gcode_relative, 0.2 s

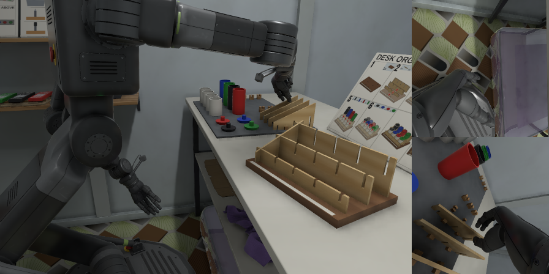R 698 -21 851, 49 -11 -86, 31 95 6, 20, tips 15 29 124, 24 64 125, 6 64 125, -10 40 66, -21 39 60. L 219 193 410, 46 -75 -48, -18 -61 77, 96, tips 15 12 123, 21 -106 124, 4 -106 125, -13 -107 122, -28 -104 102. Base. Camera -132 -796 1091, 48 81 -34, 86 -51 -1

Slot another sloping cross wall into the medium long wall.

T1 G91 G1 X-0.3 Y-0.5 Z-12.5 A0.0 B0.0 C0.0 S16.7
T1 M100 (thumb) -0.2 3.5 0.8
T1 M100 (index) 0.0 -1.5 0.0
T1 M100 (middle) 0.0 -1.5 0.0
